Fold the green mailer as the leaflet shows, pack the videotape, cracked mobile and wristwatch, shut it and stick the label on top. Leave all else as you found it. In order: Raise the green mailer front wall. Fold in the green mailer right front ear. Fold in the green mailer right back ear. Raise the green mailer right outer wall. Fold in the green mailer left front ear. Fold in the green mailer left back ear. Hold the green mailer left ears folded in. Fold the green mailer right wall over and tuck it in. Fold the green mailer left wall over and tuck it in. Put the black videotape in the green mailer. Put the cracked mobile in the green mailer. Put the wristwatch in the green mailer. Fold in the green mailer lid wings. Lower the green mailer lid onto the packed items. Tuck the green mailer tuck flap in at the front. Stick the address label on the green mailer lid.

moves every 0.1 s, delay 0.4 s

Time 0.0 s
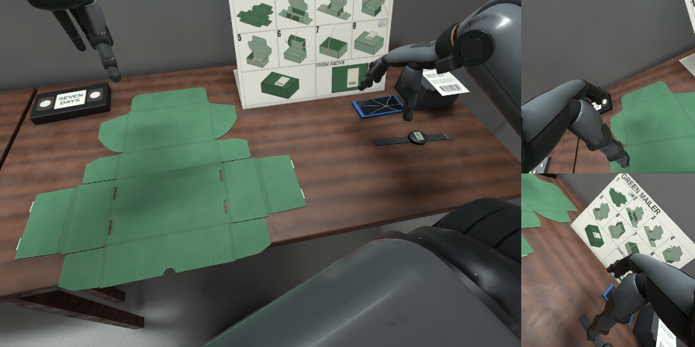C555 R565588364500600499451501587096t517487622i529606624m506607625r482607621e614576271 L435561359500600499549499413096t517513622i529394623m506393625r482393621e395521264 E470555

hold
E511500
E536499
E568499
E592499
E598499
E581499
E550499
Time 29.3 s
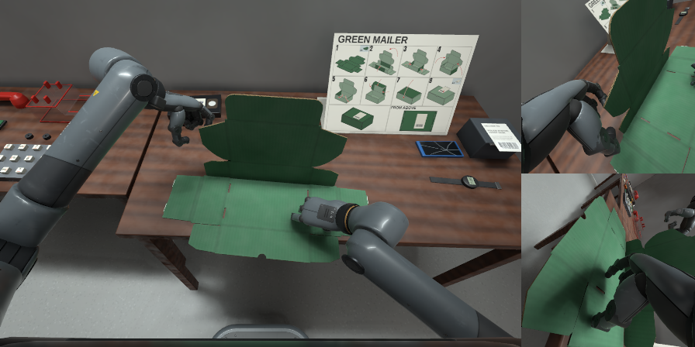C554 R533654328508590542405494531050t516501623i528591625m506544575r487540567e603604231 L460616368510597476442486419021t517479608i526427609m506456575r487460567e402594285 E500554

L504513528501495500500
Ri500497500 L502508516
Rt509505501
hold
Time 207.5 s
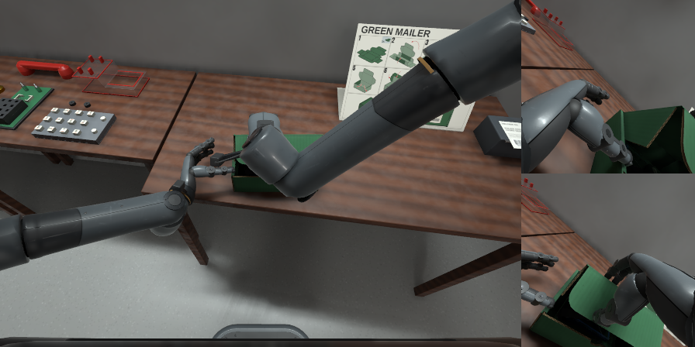C554 R500617360501596529501471596061t517508624i527586625m506586625r484587621e569522314 L472639368583517554555499416096t521513622i529394624m506393625r482393621e388583278 E500554

R500515510494500500500e495506503
R501518502502500500500t500504500e497514504 Lt489500498
R501520496509500500500t500505500e498519505 Lt489500498
R500521492511500500500t500506500e495523506 Lt488501498
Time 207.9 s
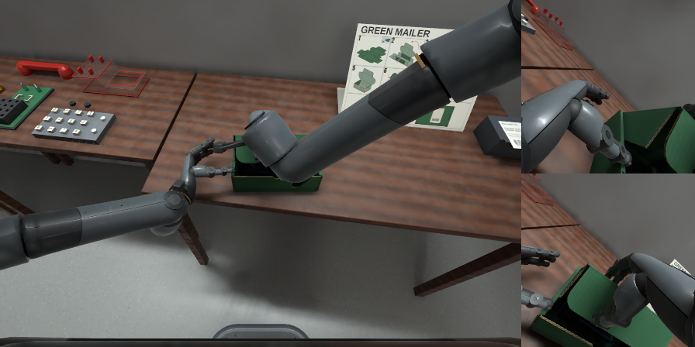C554 R500622366501599517500483599065t517504623i527586625m506586625r484587621e569524315 L472639369583517554555499416096t520513622i529394624m506393625r482393621e388583278 E500554

R500520492510500501500t500504501i500502500m500502500r500502500e496521505 L500504500t488500499
R500515490506500501500t500504501i500502500m500502500e499517503 L499497498
R500509489503500500500t500503501i500503500m500502500r500503500e504514501 L496489497501499502500t489500498
R500505488502500500500t500502500i500503500m500502500r500503500e502508501 L483485498t491500498
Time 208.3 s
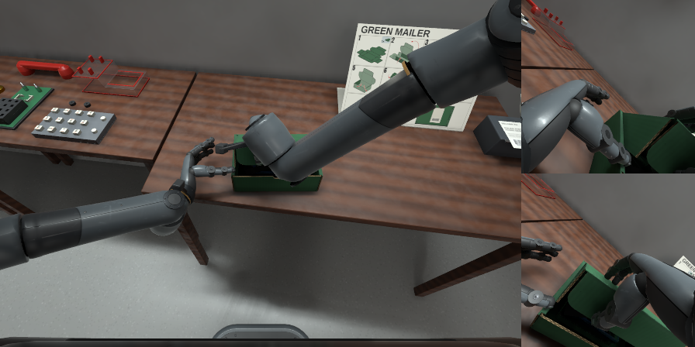C554 R500628367501598518500482598067t517503623i527587625m506587625r484587621e567528316 L472639369583517554555498416096t519513622i529394624m506393625r482393621e388583278 E500554

R500503486501500500500t500501500i500503500m500502500r500504500e501504500 L472485499501501502500t501500500i500502501m500503500r500503500
R500503486t500499501i500502501r500505500e501502500 L475486501502506506500t507495503i499508501m500508500r501508500
R500504489497500500500t500498501m500500501r500504500 L486489503503511511500t508493503i499511501m500512500r501512500
R500505492492500500500t500495500i500501501m500501501r500505499 L493490506503513513500t505493502i499510500m500512500r501512500
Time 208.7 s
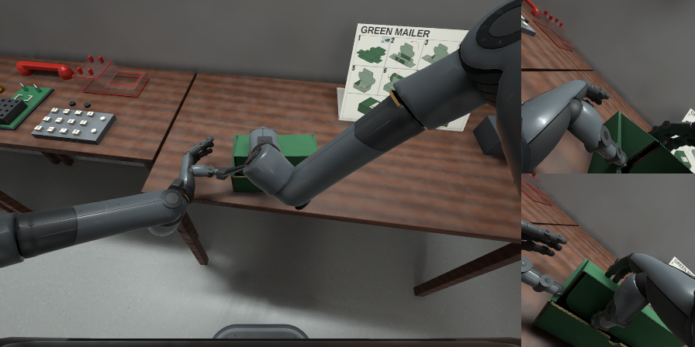C554 R499633363501596529500471596073t517502624i528592624m506593624r484590621e567535317 L471636367582517554555499417096t511512621i529394624m506393625r482393621e387581277 E500554

R500508493488500500500r500502500 L498494505503513513500t503493501i499511500m500512500r501512500
R500511494486500500500t500497499m500498500r500499500 L499494505503513514500t501490500i499511500m500512500r501512500
R500513496485500500500i500498500m500496500r500499500e500497500 L499494504503513514500t501489500i499511500m500512500r501512500
R500510497490500500500i500497500r500499500 L499493505503513513500t500489500i499511500m500512500r501512500
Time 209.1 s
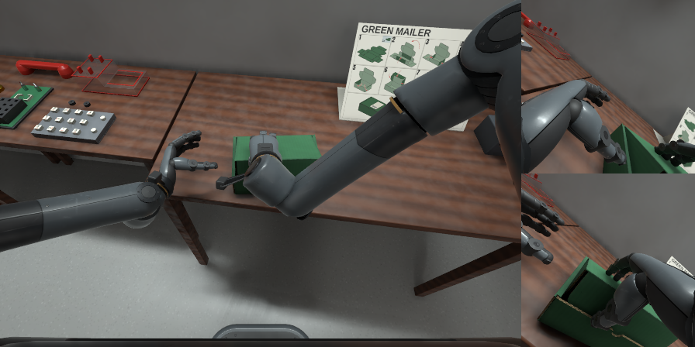C554 R500633359501595530500470595080t517501624i528598625m506598624r483596621e568536317 L462630368585523548548506413090t514508623i528403625m506401625r483401621e381571275 E500554

Rm500495500 L500493505502513513500t500489500i499512500m500512500r501512500
Rm500495500 L500494505502513513500t500489500i499512500m500512500r501512500
Rm500493501 L500493505503513513500t500490500i499513500m500512500r501512500
L500494504503513512500t500490500i499512500m500512500r501511500
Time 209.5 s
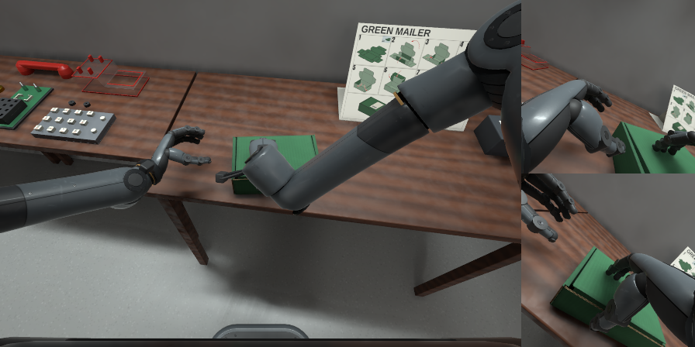C555 R500638356501599511501489599085t517497623i528598625m506600624r483597621e568535317 L461629369586539532527518405063t517496624i527417625m506417625r484417621e379565275 E500554

Rm500493501 L500494504502512511500t500489500i499507500m500506500r501506500
Rm500493501 L501495504502511512500t500488500i500504500m500504500r500503500
R501502499498500501500m500493501 L502493505503512513500t500498499i500502499
Rm500493501 L502493505503513513500t501490497i499507497m500505498
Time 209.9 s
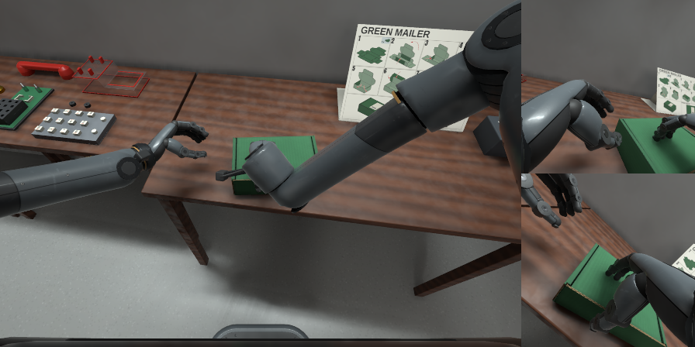C554 R499639356501600509501491600084t517497623i528596625m506599624r483597621e568535317 L461627371582555517504525403035t517483624i525432625m506432625r486433621e379562276 E500554

L501493504503514513500t500496500i500500499m500501500
R501503499499500500500 L501494504503514513500t500494499i500502499m500501499
L501494504503513513500t501488497i500506499m500503499
L502494503502513513500t502480493i499511497m500505498
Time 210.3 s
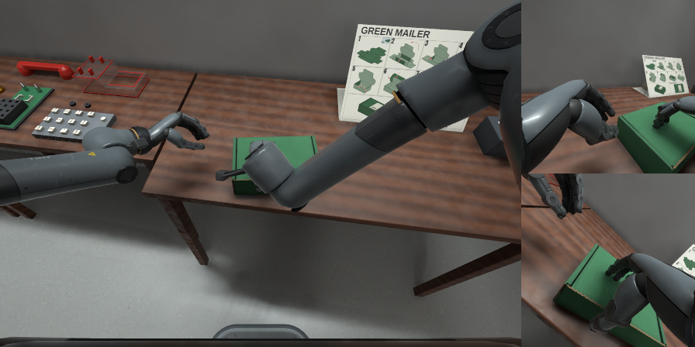C554 R500639356501600509501491600083t517497623i528596625m506598624r483597621e569535317 L461625372573569506482527405016t517471624i525440625m506439625r486439621e381556281 E500554

Rm500494500 L502494503502513513500t499505502i500495502m500498501
L501496503502510509500t499509503
hold
hold
